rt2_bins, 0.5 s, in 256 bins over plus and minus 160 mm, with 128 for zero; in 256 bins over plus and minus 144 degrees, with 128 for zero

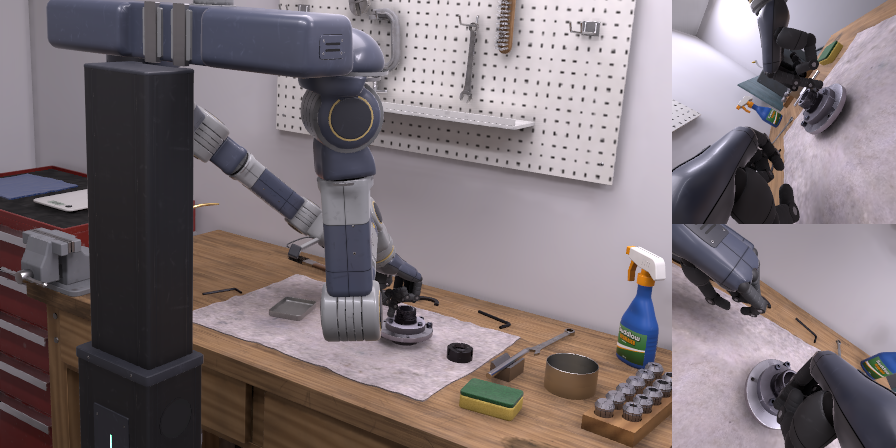R 446 -88 70, -1 0 -100, 98 -21 -1, 0, tips 21 44 80, 17 48 124, 6 43 74, -10 40 66, -22 39 60. L 571 20 57, 30 -41 -86, 9 91 -41, 8, tips 17 -31 106, 18 -64 107, 7 -44 74, -10 -40 66, -21 -39 59. Base. Camera -932 -956 677, 78 57 -26, 60 -80 4

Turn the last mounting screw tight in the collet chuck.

0 131 126 128 128 128 169 255 128 128 128 128 128 128 128 128 128 128 128 128 128 128 128 128 128 128 128 128 128 233 128 128 128 128 128 128 128 128 128 128 128 128 128 128 128 128 128 128
